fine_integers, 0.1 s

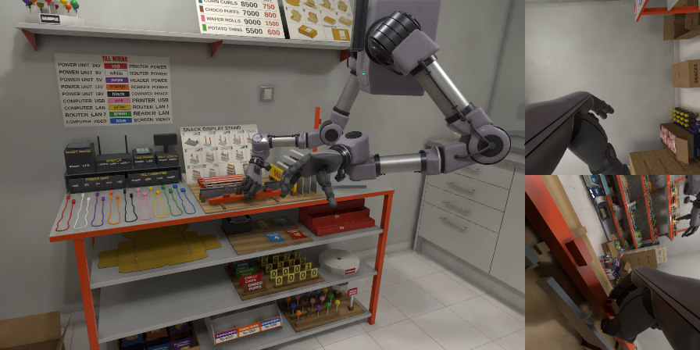R 496 -176 34, 55 20 -81, -44 89 -8, 21, tips 15 29 125, 22 66 125, 5 65 125, -11 40 66, -27 37 60. L 235 435 275, 5 86 -51, -98 -6 -21, 96, tips 15 12 123, 26 -105 124, 5 -106 125, -16 -106 122, -40 -102 103. Base. Camera 250 1193 555, 12 -95 -29, -99 -13 2
49571,-17618,3422,-6069,24477,916,2139,1500,2904,12476,2213,6554,12506,500,6532,12513,-1130,4003,6611,-2699,3739,5958,23503,43537,27492,-16940,14051,7343,9600,1505,1198,12309,2592,-10543,12444,500,-10619,12530,-1612,-10633,12168,-3973,-10203,10318,0,0,0

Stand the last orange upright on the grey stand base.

49568,-17610,3430,-6069,24484,918,1839,1504,2806,12370,2214,6167,12505,500,6053,12512,-1130,3991,6640,-2701,3738,5988,23501,43547,27499,-16941,14045,7337,9600,1503,1196,12309,2592,-10541,12444,500,-10617,12530,-1612,-10633,12168,-3972,-10202,10319,-18,-11,0
